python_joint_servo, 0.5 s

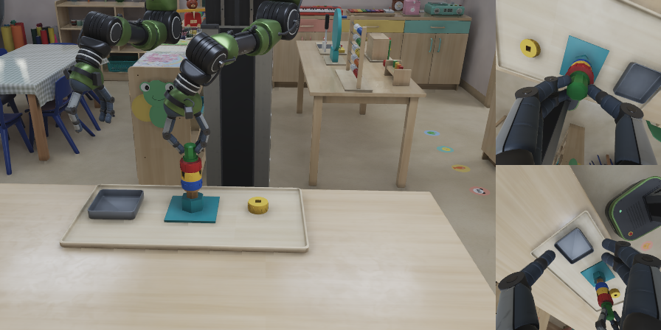R joints 14 -4 108 -11 -66 -163, 488 -343 225, 0 0 -100, -86 50 0, 70, tips 0 -44 146, 12 43 147, -12 43 147. L joints -29 23 69 27 -68 128, 552 -85 186, -2 9 -100, 24 -97 -9, 21, tips 0 20 144, 12 -19 146, -12 -17 146. Torso joints 812. Base. Camera 1701 101 671, -91 -3 -42, -4 100 1
right.servo_j([0.244, -0.062, 1.892, -0.198, -1.156, -2.843])
right.gripper.move(0.070)
right.move_thumb(0.000, -0.044, 0.146)
right.move_index(0.012, 0.043, 0.147)
right.move_middle(-0.012, 0.043, 0.147)
left.servo_j([-0.510, 0.401, 1.197, 0.466, -1.191, 2.238])
left.gripper.move(0.021)
left.move_thumb(0.000, 0.020, 0.144)
left.move_index(0.012, -0.019, 0.146)
left.move_middle(-0.012, -0.017, 0.146)
torso.move(0.812)
base.move(0.000, 0.000, 0.000)

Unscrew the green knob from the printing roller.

right.servo_j([0.243, -0.061, 1.891, -0.199, -1.156, -2.843])
right.move_thumb(0.000, -0.044, 0.145)
left.servo_j([-0.551, 0.352, 1.270, 0.188, -1.018, 2.815])
left.gripper.move(0.006)
left.move_thumb(0.000, -0.007, 0.131)
left.move_index(0.012, 0.006, 0.135)
left.move_middle(-0.012, 0.006, 0.136)
